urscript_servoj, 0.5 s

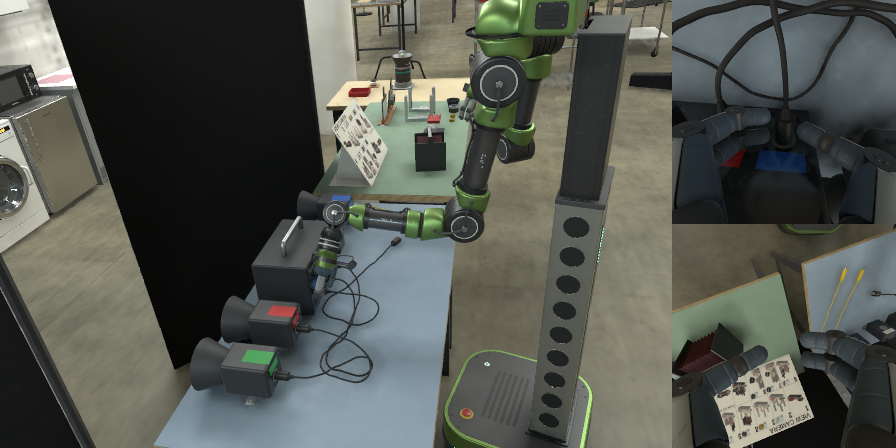R joints 47 5 134 -6 -111 -139, 363 -468 289, 24 26 -93, -9 96 25, 32, tips 0 -25 129, 12 24 130, -12 24 130. L joints 19 4 94 -36 -84 -93, 501 421 67, 20 0 -98, -21 98 -5, 26, tips 0 22 127, 12 -21 130, -12 -21 130. Torso joints 757. Base. Camera -215 1438 983, 47 -74 -49, -87 -49 -10
servoj([0.8251, 0.0958, 2.3408, -0.1125, -1.9387, -2.4297]) # right
rq_move(191) # right
set_thumb([0.000, -0.025, 0.129]) # right
set_index([0.012, 0.024, 0.130]) # right
set_middle([-0.012, 0.024, 0.130]) # right
servoj([0.3270, 0.0760, 1.6389, -0.6289, -1.4658, -1.6232]) # left
rq_move(203) # left
set_thumb([0.000, 0.022, 0.127]) # left
set_index([0.012, -0.021, 0.130]) # left
set_middle([-0.012, -0.021, 0.130]) # left
set_torso([0.757])
set_base([0.000, 0.000, 0.0000])

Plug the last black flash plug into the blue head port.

servoj([0.8237, 0.0965, 2.3398, -0.1135, -1.9386, -2.4289]) # right
rq_move(190) # right
servoj([0.1550, -0.1194, 2.0372, -0.4732, -1.4277, -2.0732]) # left
rq_move(190) # left
set_thumb([0.000, 0.025, 0.129]) # left
set_index([0.012, -0.024, 0.130]) # left
set_middle([-0.012, -0.024, 0.130]) # left
set_base([0.000, 0.000, -0.0003])
